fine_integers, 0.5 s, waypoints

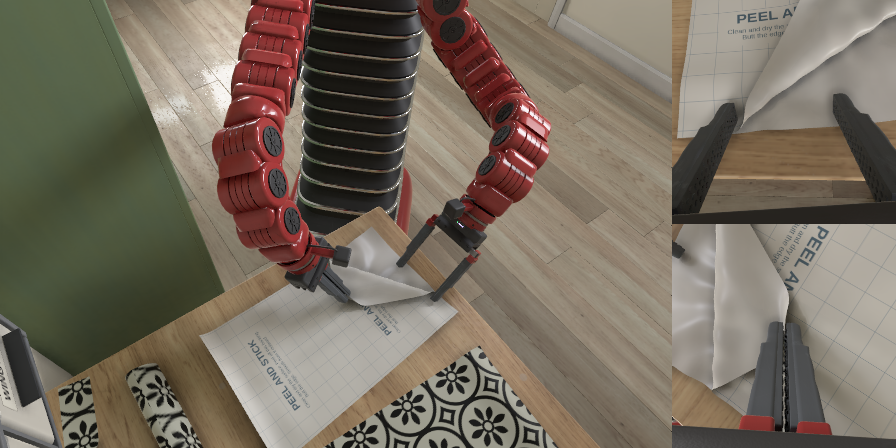R 663 90 830, -6 45 -89, 96 -22 -18, 2. L 596 224 815, 54 -46 -70, -65 -76 0, 80. Camera 1039 149 1595, -56 -11 -82, -19 98 0
66295,9048,82999,-21487,-16511,-3278,153,59566,22404,81520,25128,-9283,10466,7953

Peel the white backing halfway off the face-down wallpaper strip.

66538,8791,82867,-21534,-16605,-3100,0,59529,22457,80341,25311,-9346,10162,8000
